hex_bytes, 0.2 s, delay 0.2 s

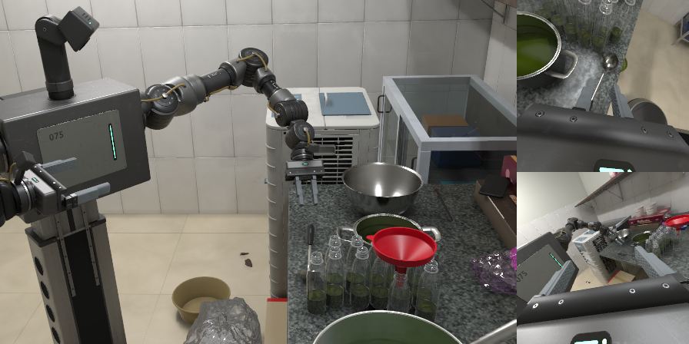R -361 453 984, 68 7 73, 72 17 -68, 110. L 119 736 1378, 7 70 -71, -99 -3 -12, 31. Camera 1728, -1 42 91, 100 3 0

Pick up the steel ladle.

8008007FF8008008000007197DC90578580E8B9B8A
